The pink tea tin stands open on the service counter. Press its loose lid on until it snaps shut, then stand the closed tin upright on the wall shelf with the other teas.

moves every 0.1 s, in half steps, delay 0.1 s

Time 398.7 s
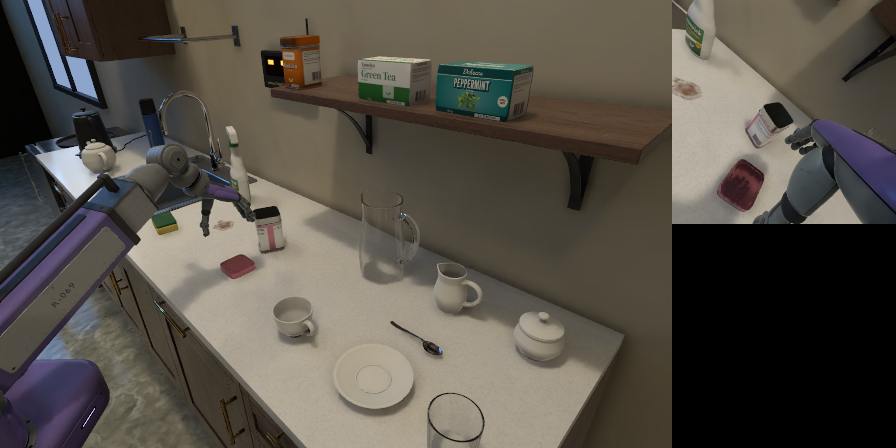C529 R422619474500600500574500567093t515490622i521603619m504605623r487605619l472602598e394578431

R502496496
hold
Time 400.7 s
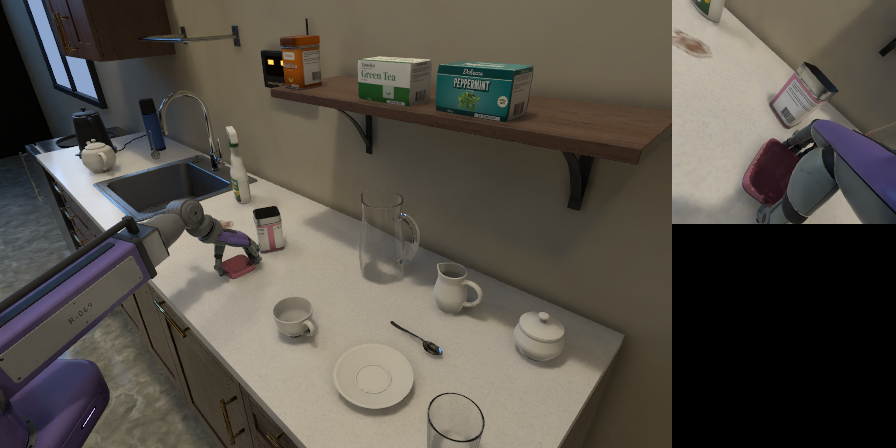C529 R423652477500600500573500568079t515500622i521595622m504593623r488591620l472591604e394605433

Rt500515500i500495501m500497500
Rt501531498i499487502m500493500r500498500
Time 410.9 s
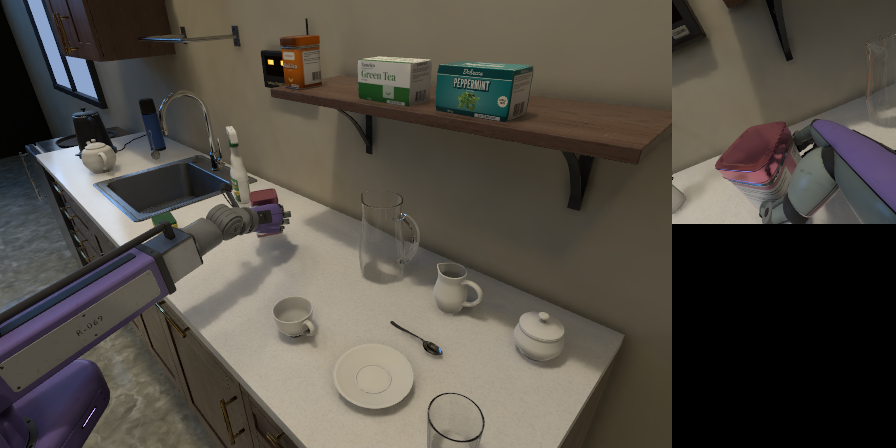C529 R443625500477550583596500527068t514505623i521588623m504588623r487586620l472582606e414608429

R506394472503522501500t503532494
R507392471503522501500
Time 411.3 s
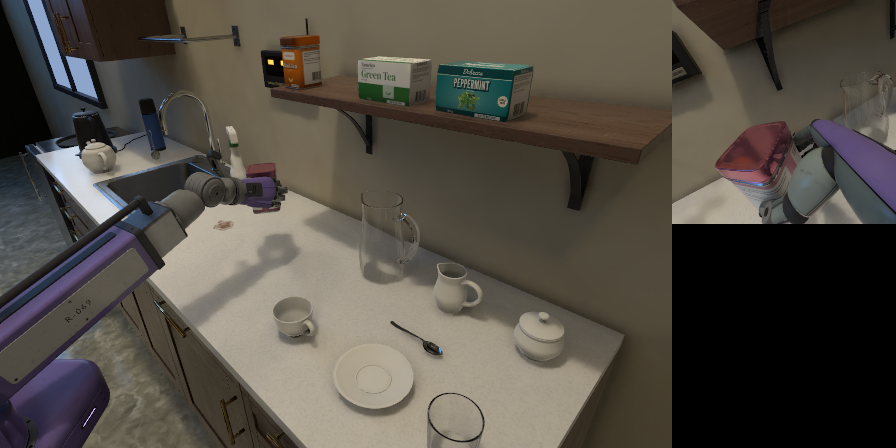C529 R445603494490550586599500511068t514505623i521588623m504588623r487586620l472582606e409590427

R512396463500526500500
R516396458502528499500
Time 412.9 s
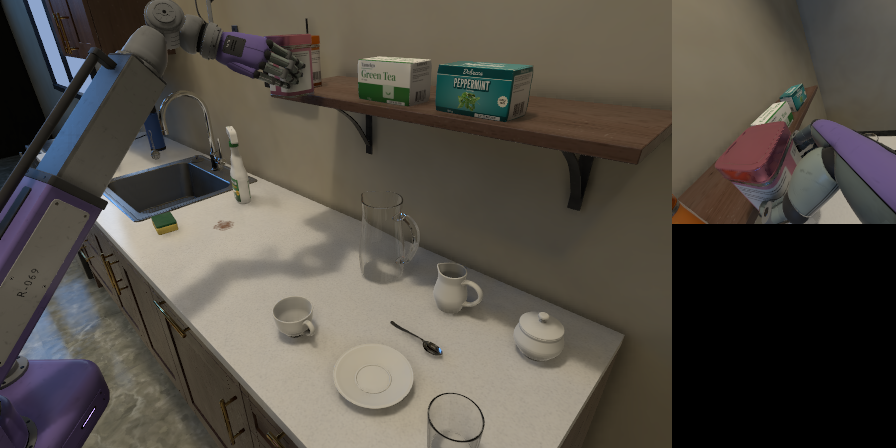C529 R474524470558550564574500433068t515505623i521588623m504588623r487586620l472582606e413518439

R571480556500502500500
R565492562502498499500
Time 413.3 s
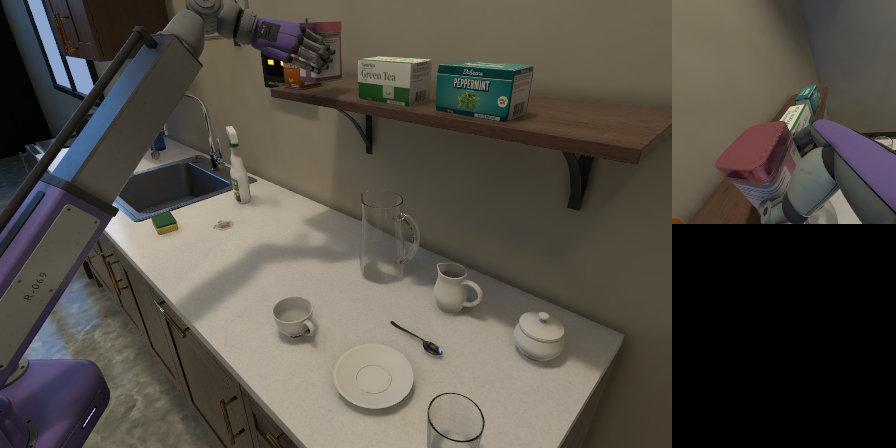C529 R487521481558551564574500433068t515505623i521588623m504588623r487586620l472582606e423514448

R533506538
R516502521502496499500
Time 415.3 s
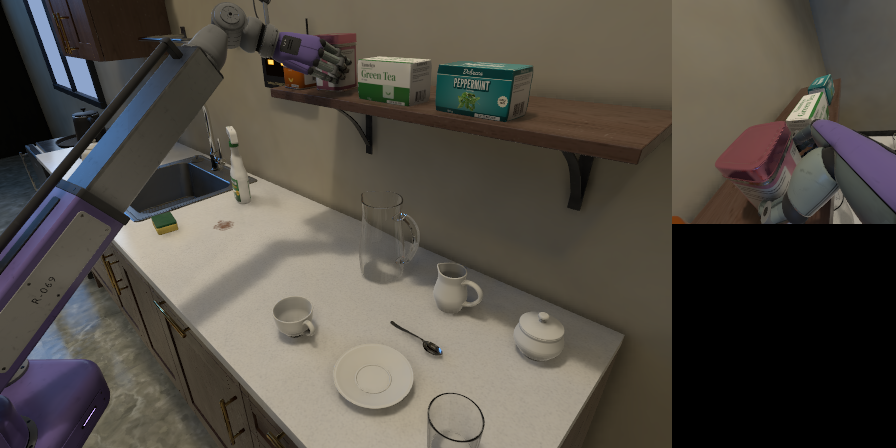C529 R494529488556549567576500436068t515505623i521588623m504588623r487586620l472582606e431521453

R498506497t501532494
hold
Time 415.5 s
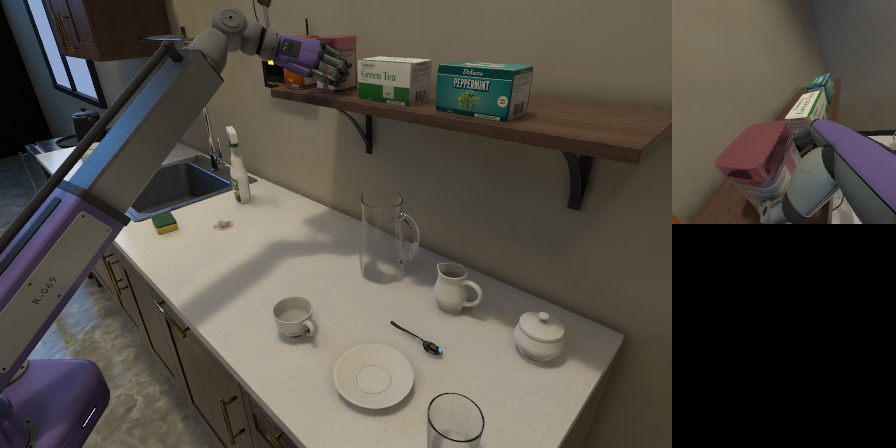C529 R494529487556549567576500436068t517505623i522588623m504588623r487586620l472582606e431522453

hold
R499504498t499524497i499485501m500494500r500497500
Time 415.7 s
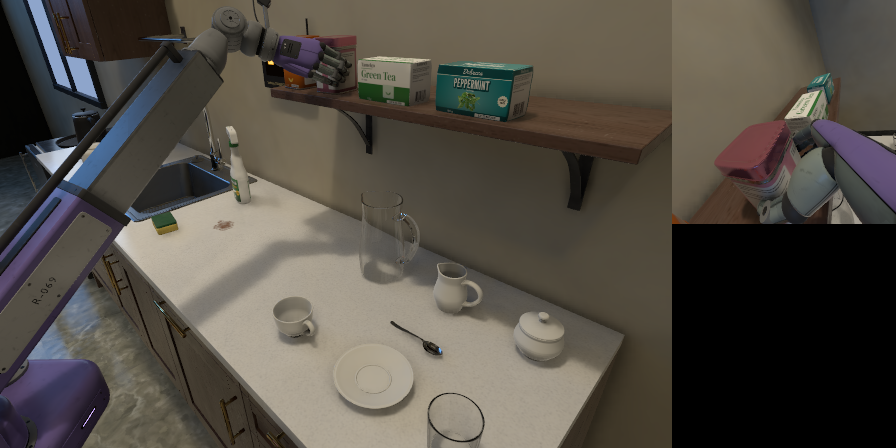C529 R494529487556549567576500436068t517505623i522588623m505588623r487586620l472582606e431522453

Rt499508500i500495501m500498500r500499500
R499504498t500499500i500499500m500501500r500501500
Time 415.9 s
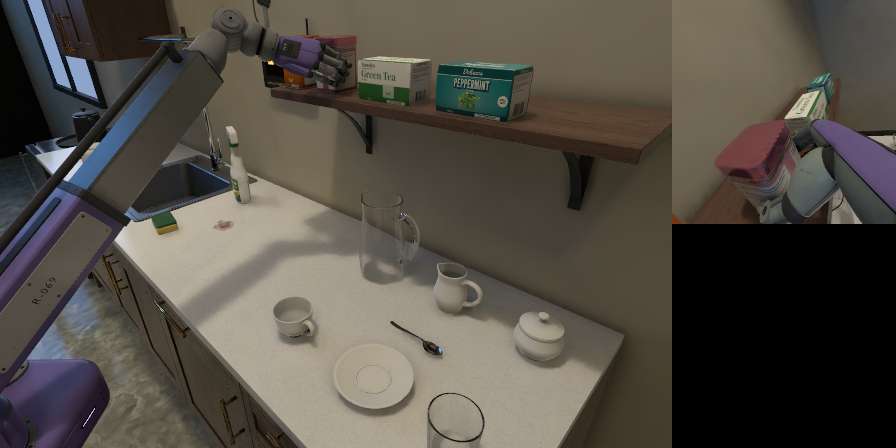C529 R494530487556549567576500436070t517505623i522590623m505588623r487586620l472582606e431522453

Ri500499500l500501500
Rt499500500i499500500m500501500r500501500l500502500
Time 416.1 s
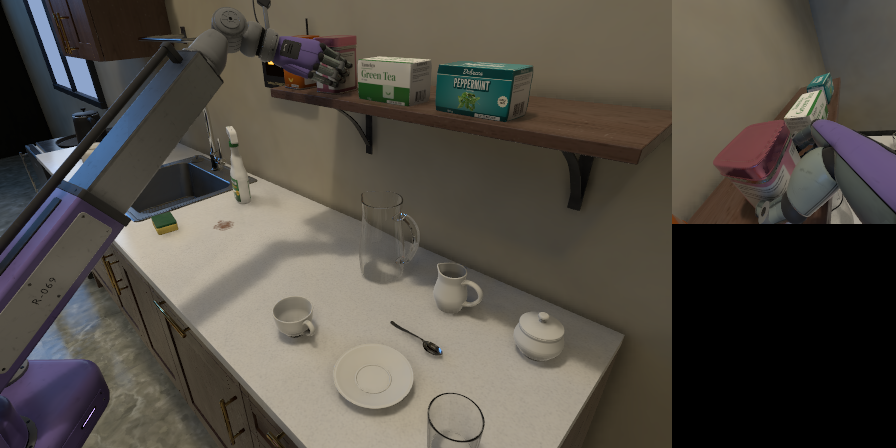C529 R494530487556549567576500435072t518503623i522591623m505589623r487586620l472582606e431523453

Rt499500500m500501500r500502500
Rt499498500i500502500m500503500r500503500l500503499
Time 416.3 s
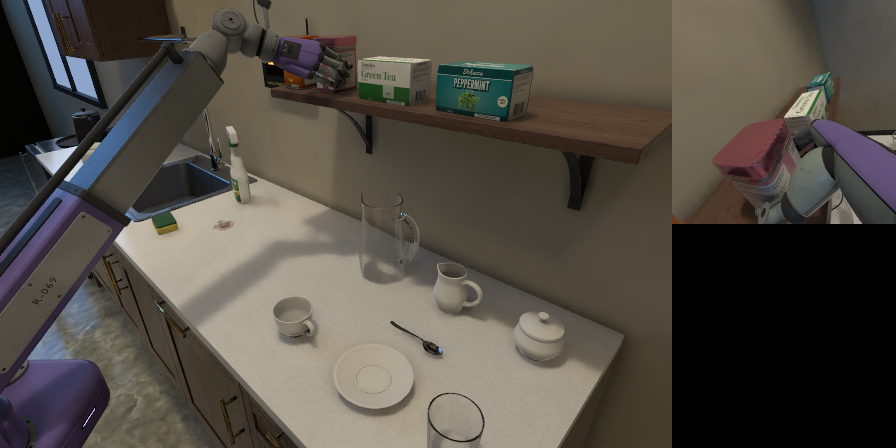C529 R494530487556549567576500435074t517502623i522592622m505590623r487587620l472584606e431523453

Rt499495499i500505499m500506500r500507500l500507498
Rt498493499i500508498m500509500r500509500l501508497
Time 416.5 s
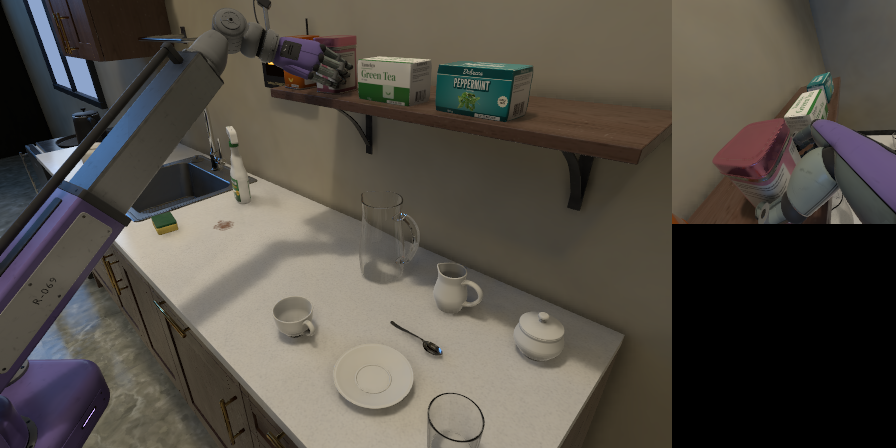C529 R494530487556549567576500436076t517501623i522593622m505591623r487589620l472585606e431523453

R497498495i499508498m499509500l500511496
R485494481i499503499m499505500r500507500
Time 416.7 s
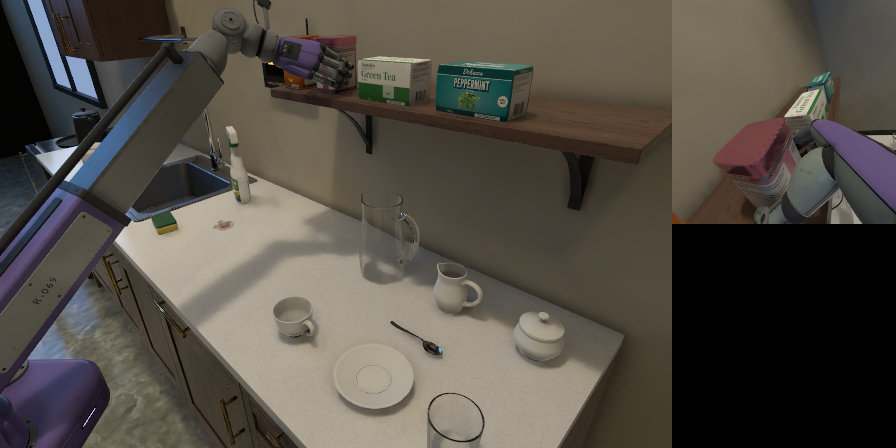C529 R494530487556549567576500436088t516496622i521599620m505598623r487596620l472592603e431523453

R472490465m499501500l499506497
R462486453
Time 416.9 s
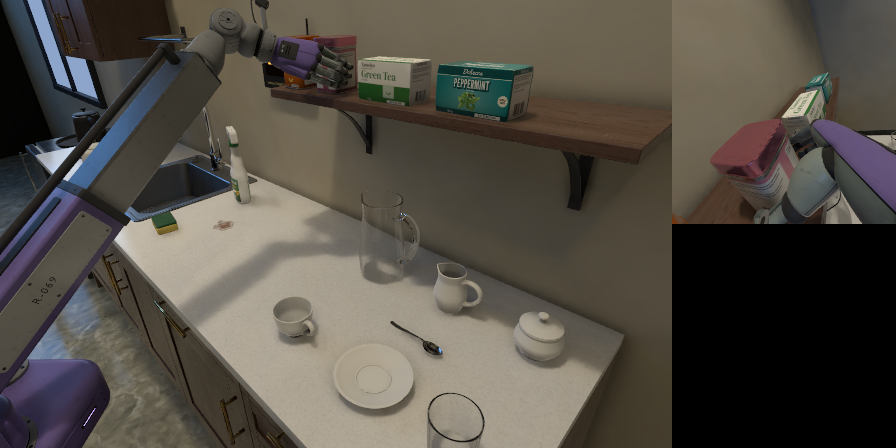C529 R491530484556549567576500436090t515495622i521599620m504600623r487600620l472597601e428522450

R459486448t500499500i500501500m500501500r500502500l500502499
R453486443
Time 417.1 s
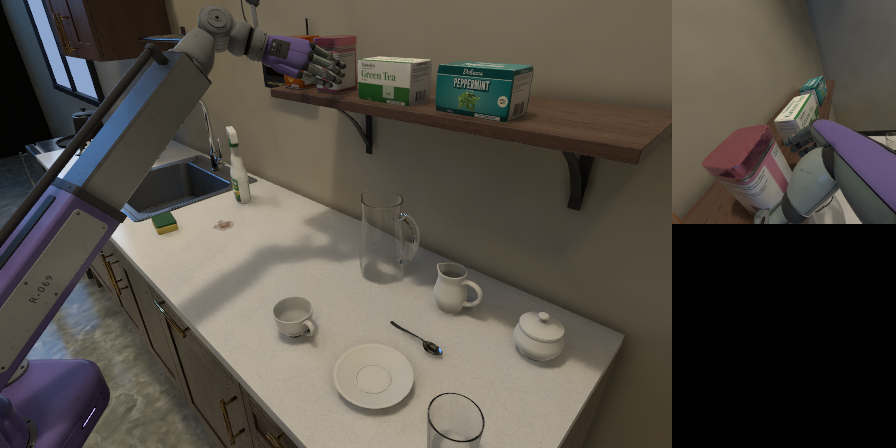C529 R487528479556549567577500436090t515495622i521600620m504600623r487601620l471598600e424522446

R448484436t500497500i500502499m500503500r500503500l500502499
R447484434
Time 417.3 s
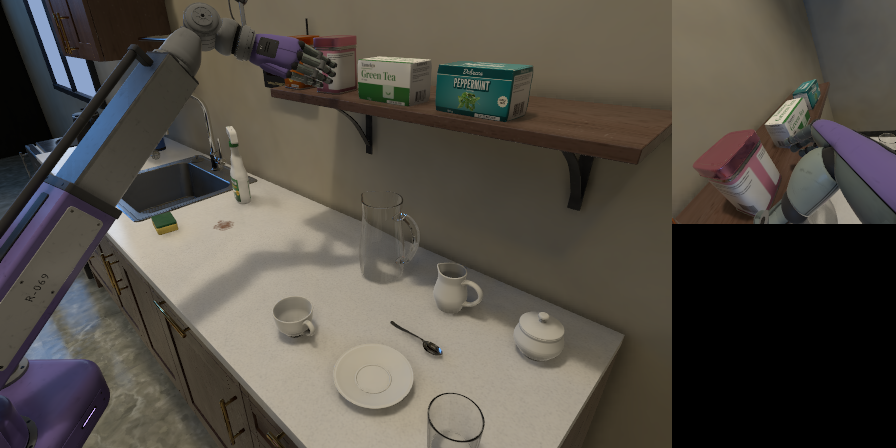C529 R482527475556549567577500436091t515494622i521600620m504601623r487602620l472599600e422521443

R448482436
R458486451t500498500i500502500m500502500r501501500l500501499
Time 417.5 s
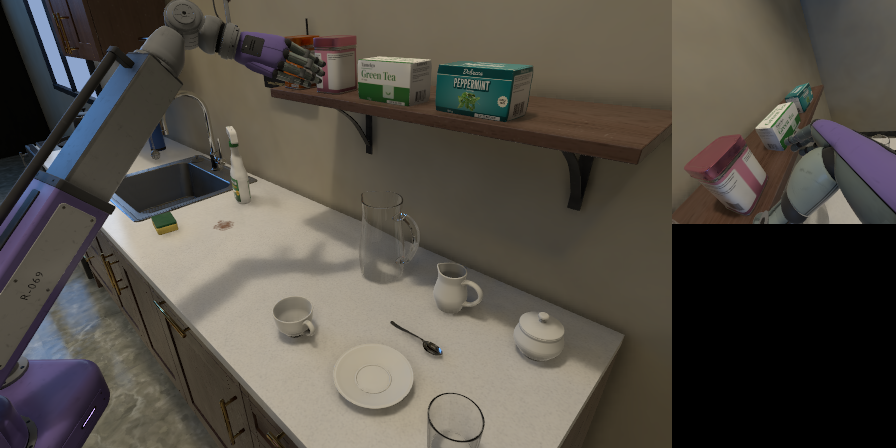C529 R475525466556549567577500436093t515492622i521601620m504603623r487604620l471600599e414520433

R471490467t500499500
R485494481
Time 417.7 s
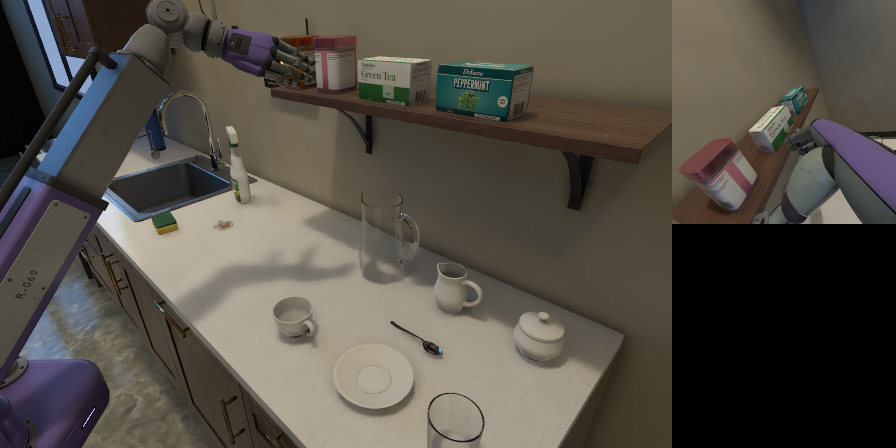C529 R472524463556549567576500436093t515491622i521602619m504604623r488604620l471600599e411520430

hold
Rl501499501
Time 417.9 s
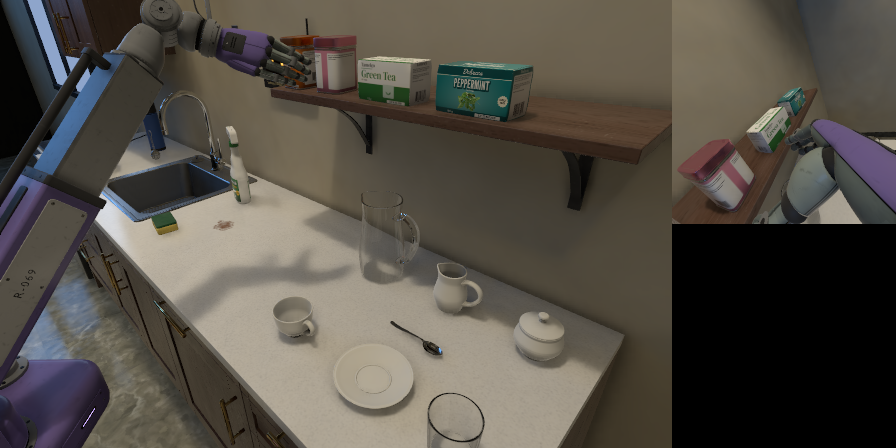C529 R471524462556549567576500436093t515491622i521603619m504604623r488604620l471601599e410519430

hold
hold
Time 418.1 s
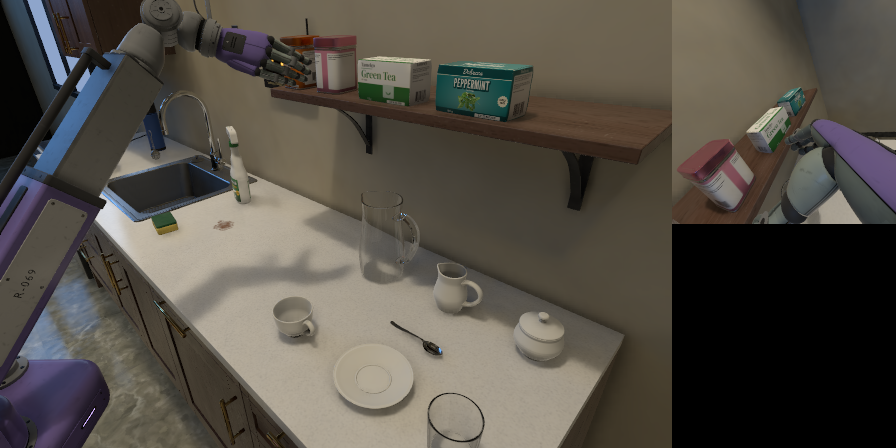C529 R471524462556549567576500436093t515491622i521603619m504604623r488604620l472600599e410519430

Rl500501499
hold
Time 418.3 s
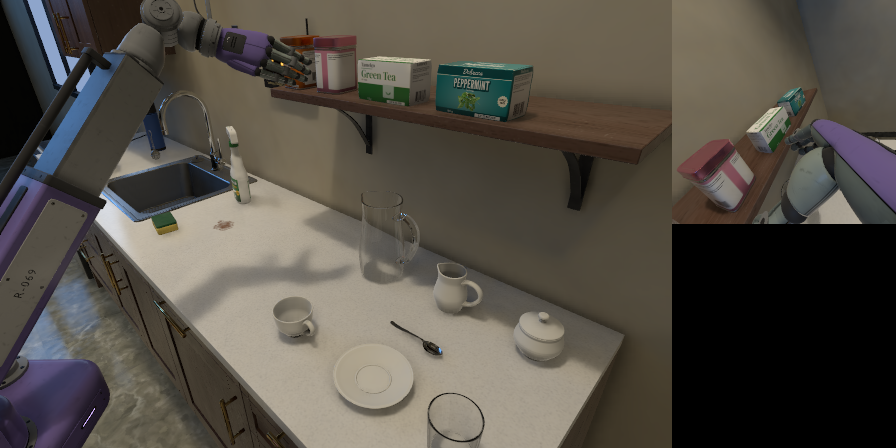C529 R472524462556549567576500436093t515491622i521603619m504604623r488604620l472600599e411519430

hold
hold
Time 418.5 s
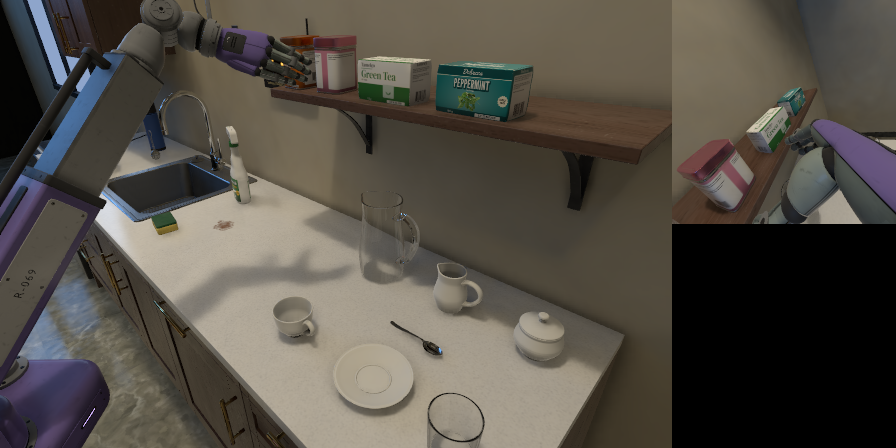C529 R472524462556549567576500436093t515491622i521603619m504604623r488604620l472601599e411519430

hold
hold
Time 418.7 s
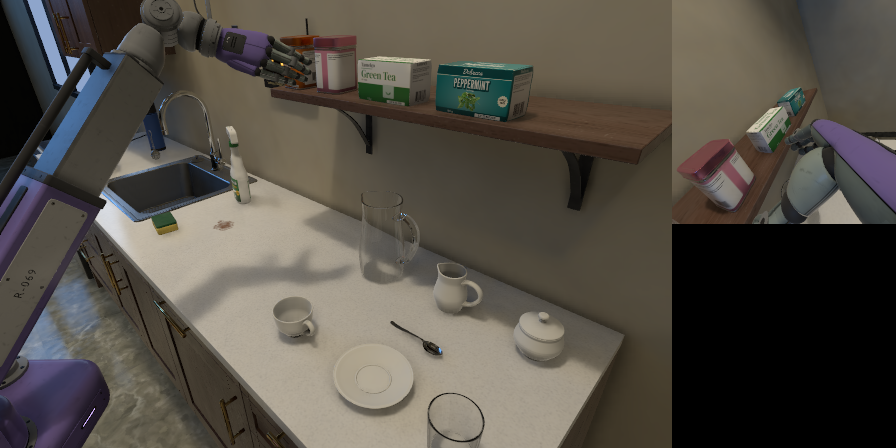C529 R472524462556549567576500436093t515491622i521603619m504604623r488604620l472601599e411519430

hold
hold
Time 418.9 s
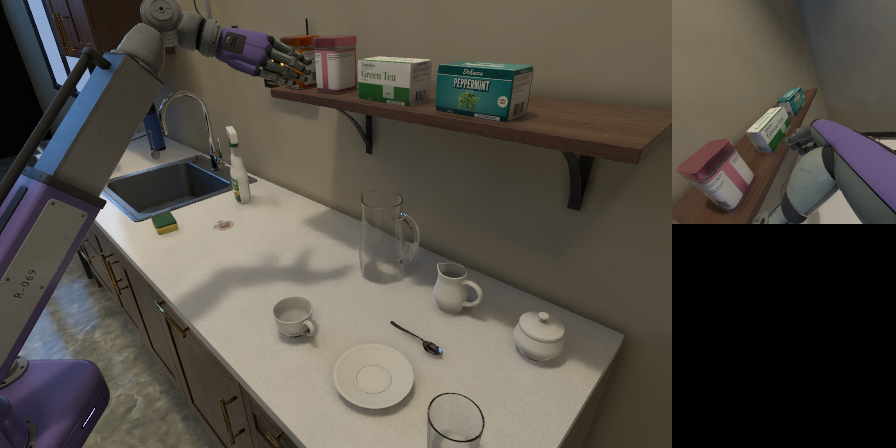C529 R472524462556549567576500436093t515491622i521603619m504604623r488604620l472601599e411519430

hold
hold
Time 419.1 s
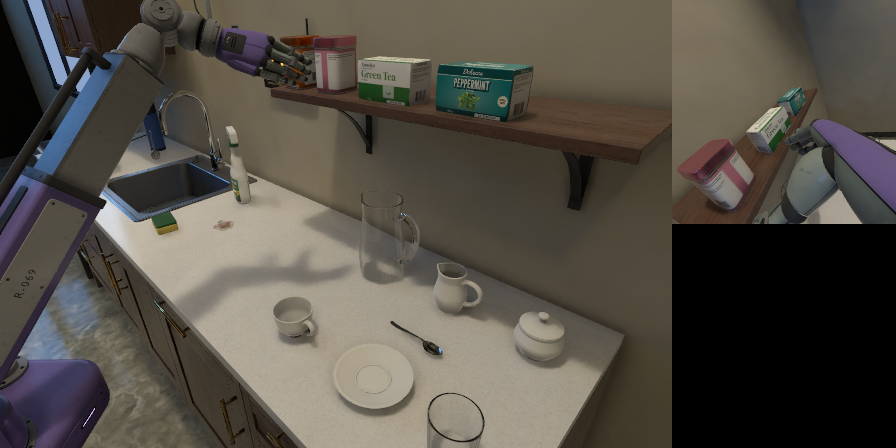C529 R472524462556549567576500436093t515491622i521603619m504604623r488604620l472601599e411519430

hold
hold
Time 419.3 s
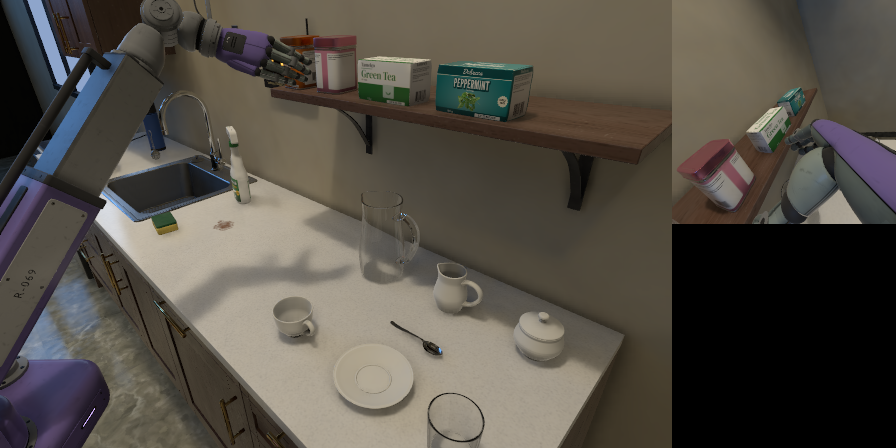C529 R472524462556549567576500436093t515491622i521603619m504604623r488604620l472601599e411519430

hold
hold
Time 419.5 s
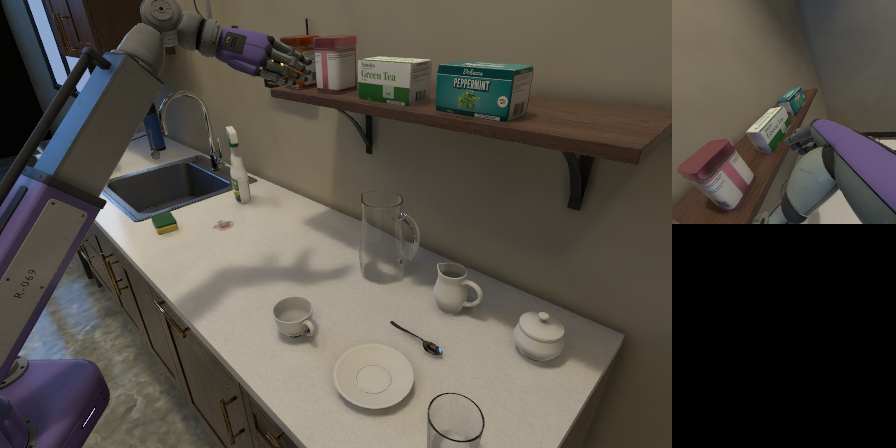C529 R472524462556549567576500436093t515491622i521603619m504604623r488604620l472601599e411519430

done
